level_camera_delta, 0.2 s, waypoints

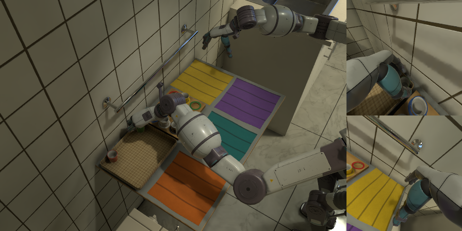R 198 1112 1317, 0 100 0, -85 0 52, 119, tips 21 -14 152, 30 130 154, 6 130 155. L -182 1204 940, -21 87 45, 86 -5 50, 55, tips 22 -20 153, 30 -96 154, 5 -96 155. Base. Camera 1278, -2 78 63, 100 2 0

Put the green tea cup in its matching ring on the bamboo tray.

R500500500 L496507500499498501500t500500500i500500500m500500500 B500500500
